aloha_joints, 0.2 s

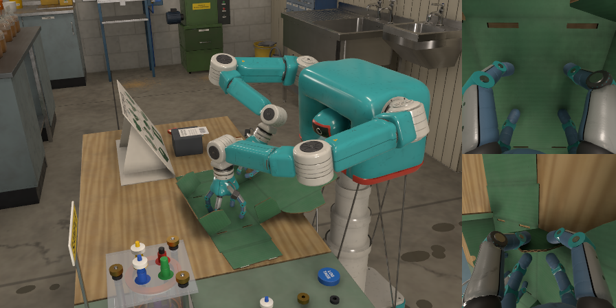R joints 96 35 -93 128 -123 87 163, 396 -81 65, 53 -5 -85, -59 69 -42, 33, tips 0 -24 123, 23 0 123, 0 23 123, -23 0 123. L joints 82 26 -75 74 -96 84 110, 511 63 15, 0 0 -100, 70 72 0, 86, tips 0 50 123, 50 0 123, 0 -50 123, -50 0 123. Torso joints 373. Base. Camera 911 1197 777, -32 -85 -43, -93 37 -3
[1.431, 0.457, -1.310, 1.300, -1.681, 1.469, 1.916, 0.69, 0.000, 0.050, 0.123, 0.050, 0.000, 0.123, 0.000, -0.050, 0.123, -0.050, 0.000, 0.123, 1.682, 0.607, -1.628, 2.231, -2.152, 1.522, 2.840, 0.27, 0.000, -0.024, 0.123, 0.023, 0.000, 0.123, 0.000, 0.023, 0.123, -0.023, 0.000, 0.123, 0.373, 0.000, 0.000, 0.000]

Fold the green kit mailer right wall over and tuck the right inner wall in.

[1.415, 0.456, -1.323, 1.305, -1.700, 1.447, 1.923, 0.68, 0.000, 0.050, 0.123, 0.049, 0.000, 0.124, 0.000, -0.049, 0.124, -0.053, 0.000, 0.123, 1.681, 0.610, -1.626, 2.228, -2.148, 1.519, 2.836, 0.25, 0.000, -0.022, 0.123, 0.021, 0.000, 0.123, 0.000, 0.021, 0.123, -0.021, 0.000, 0.123, 0.373, 0.000, 0.000, 0.000]
